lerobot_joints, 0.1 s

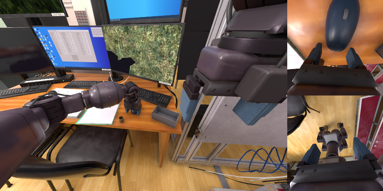R joints 112 61 -39 139 120 -108 110, 444 -115 351, 0 0 -100, 0 -100 0, 94. L joints 91 44 -62 81 -108 87 -142, 763 106 29, 0 0 -100, -29 -96 0, 70. Torso joints 114. Camera 308 6 474, 82 6 -57, 7 -100 0
{"right_j1.pos": 112.4, "right_j2.pos": 60.6, "right_j3.pos": -39.2, "right_j4.pos": 138.7, "right_j5.pos": 119.6, "right_j6.pos": -108.4, "right_j7.pos": 109.7, "right_grip.pos": 100, "left_j1.pos": 91.2, "left_j2.pos": 43.9, "left_j3.pos": -62.5, "left_j4.pos": 80.5, "left_j5.pos": -108.1, "left_j6.pos": 86.8, "left_j7.pos": -142.3, "left_grip.pos": 75, "t1.pos": 113.8}

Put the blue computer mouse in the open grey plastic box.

{"right_j1.pos": 112.3, "right_j2.pos": 60.6, "right_j3.pos": -39.2, "right_j4.pos": 138.7, "right_j5.pos": 119.6, "right_j6.pos": -108.4, "right_j7.pos": 109.7, "right_grip.pos": 100, "left_j1.pos": 90.6, "left_j2.pos": 43.4, "left_j3.pos": -62.9, "left_j4.pos": 79.8, "left_j5.pos": -108.7, "left_j6.pos": 85.8, "left_j7.pos": -142.5, "left_grip.pos": 70, "t1.pos": 113.8}
